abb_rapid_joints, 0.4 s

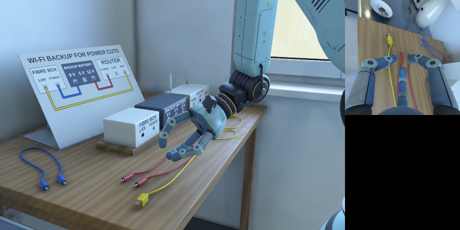R joints 49 28 132 80 68 -85, 344 -120 858, 59 62 -52, 77 -62 13, 29, tips 0 -23 147, 19 11 146, -19 11 147. Torso joints 185. Base. Camera 130 499 1144, 31 -91 -29, -95 -32 0
MoveAbsJ [49.1,27.5,131.9,79.7,68.2,-84.9], vmax, fine, tool0;
g_MoveTo 28.7;
Set_thumb [0.0,-22.7,146.5];
Set_index [19.2,10.8,146.4];
Set_middle [-19.5,10.9,146.6];
Set_torso [185.2];
Set_base [0.0,0.0,0.0];

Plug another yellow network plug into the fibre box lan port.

MoveAbsJ [39.5,25.5,130.9,74.0,62.2,-97.6], vmax, fine, tool0;
g_MoveTo 28.9;
Set_thumb [0.0,-22.2,146.5];
Set_index [18.6,11.1,146.4];
Set_middle [-19.6,10.9,146.5];
